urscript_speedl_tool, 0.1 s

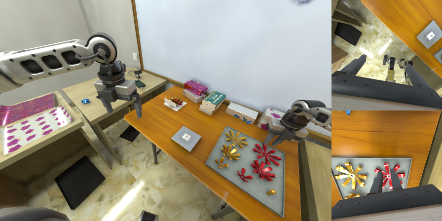R 505 461 304, -1 100 0, 90 0 -44, 21. L -153 269 306, 0 100 0, 97 0 -24, 110. Base. Camera 523, 0 65 76, 100 0 0

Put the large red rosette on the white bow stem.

speedl(in_tool([0.000, 0.000, 0.000, 0.00, 0.00, 0.00]), a=5) # right
rq_move(205) # right
speedl(in_tool([0.000, 0.000, 0.000, 0.00, 0.00, 0.00]), a=5) # left
rq_move(0) # left
set_base([0.000, 0.000, 0.00])
